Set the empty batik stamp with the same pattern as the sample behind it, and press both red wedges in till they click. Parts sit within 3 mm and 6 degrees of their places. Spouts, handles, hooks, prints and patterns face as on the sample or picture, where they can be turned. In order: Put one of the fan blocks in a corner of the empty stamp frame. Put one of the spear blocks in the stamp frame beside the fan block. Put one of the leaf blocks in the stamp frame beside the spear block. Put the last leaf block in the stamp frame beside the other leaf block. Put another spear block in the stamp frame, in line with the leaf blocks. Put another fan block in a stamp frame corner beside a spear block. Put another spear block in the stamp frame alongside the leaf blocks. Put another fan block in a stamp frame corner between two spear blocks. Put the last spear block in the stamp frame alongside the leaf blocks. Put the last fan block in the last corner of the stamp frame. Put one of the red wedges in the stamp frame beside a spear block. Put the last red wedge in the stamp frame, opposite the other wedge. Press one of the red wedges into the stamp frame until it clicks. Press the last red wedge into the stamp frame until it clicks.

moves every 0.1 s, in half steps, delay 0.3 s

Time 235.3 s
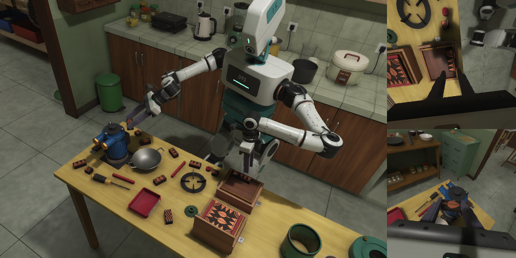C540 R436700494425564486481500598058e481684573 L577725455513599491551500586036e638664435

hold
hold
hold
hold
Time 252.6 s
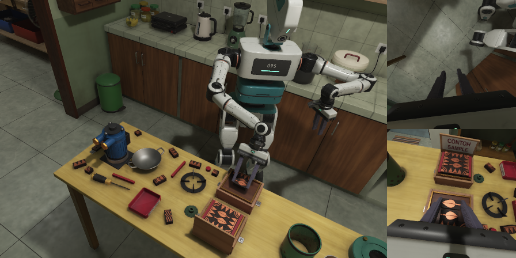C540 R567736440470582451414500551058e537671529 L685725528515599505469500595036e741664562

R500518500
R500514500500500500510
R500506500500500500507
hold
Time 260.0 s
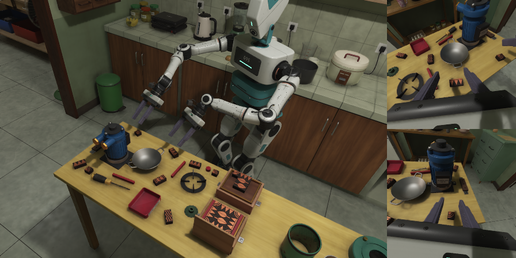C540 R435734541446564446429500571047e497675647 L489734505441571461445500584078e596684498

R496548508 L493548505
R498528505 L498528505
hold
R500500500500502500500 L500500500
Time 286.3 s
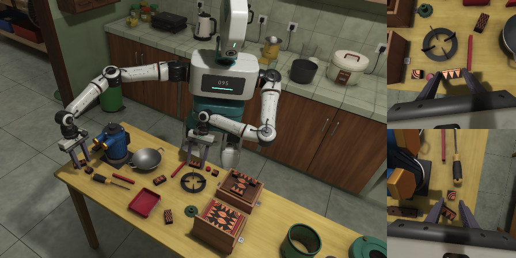C540 R381749473515598491449500414047e411663540 L518756487487593465406500533059e594693478

L500500500500500500490
L500500500500500500490
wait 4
L499484498
L501466497499502498500
L508460493499510498500
L512460487500518500500
L518468479500524500500
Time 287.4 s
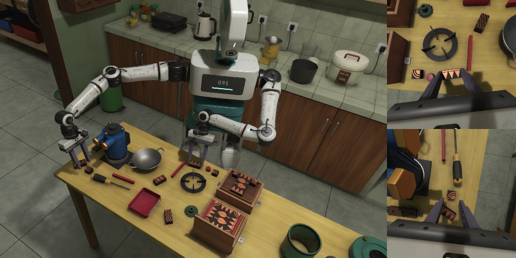C540 R381749473515598491449500414047e411663540 L518754487487593465406500533059e594691477

L521474476500530500500
L524476472500534500500
L526476472502536499500
L526476472502536499500
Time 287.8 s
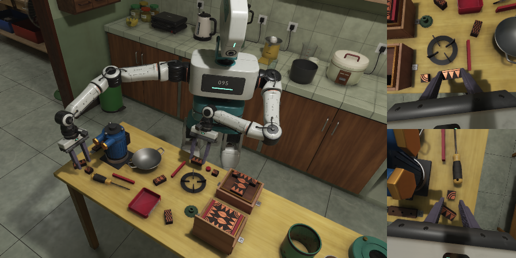C540 R381749473515598491449500414047e411663540 L521746483482593467412500547059e603685474

L526476472500536500500
L524478472500536500500e564468501
L527480474500534500500e559468505
L527480474500534500500
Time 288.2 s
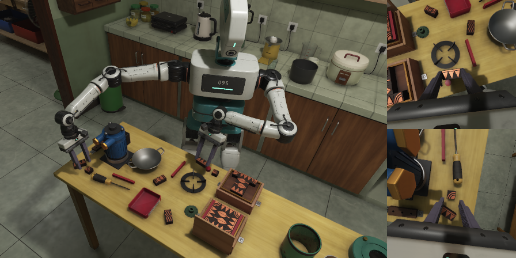C540 R381749473515598491449500414047e411663540 L527740477474593473428500569059e618678472

L527480474500536500500
L526480472500536500500
L527482474500536500500
L527484474500536500500
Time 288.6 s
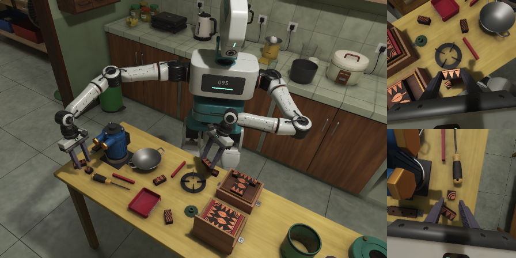C540 R381749473515598491449500414047e411663540 L533736471468593481449500586059e630672474

L527484474498536501500
L529484473498536501500
L529486473500536500500
L529488473499536498500
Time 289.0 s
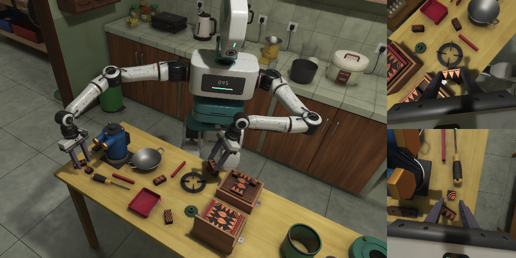C540 R381749473515598491449500414047e411663540 L538732465463593491474500597059e639669477

L529490473499538498500
L529494475500538500500
L529500475500536500500
L529504475497536499500
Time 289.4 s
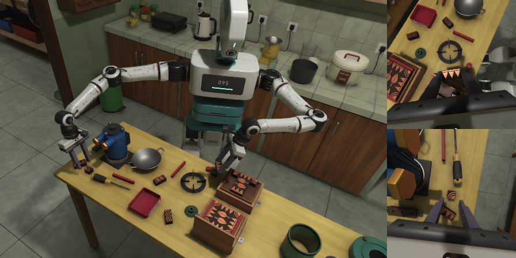C540 R381749473515598491449500414047e411663540 L545729459462593500502500600059e643668479

L529506475497536499500
L527508476500534500500
L526510476500530500500
L521512482499526498500
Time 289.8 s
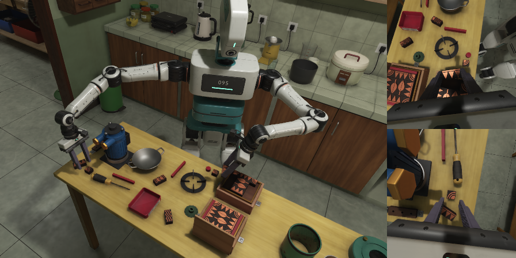C540 R381749473515598491449500414047e411663540 L551729454464593510529500596059e643669479

L516512486499520498500
L510508492500510500500
hold
hold
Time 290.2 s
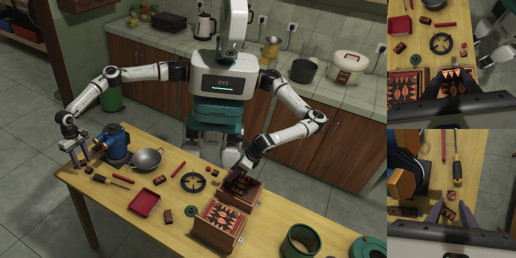C540 R381749473515598491449500414047e411663540 L556731449467593518549500587059e641670478

hold
R503512501 L499514498
R505522502 L500528500
R503524503 L502528499
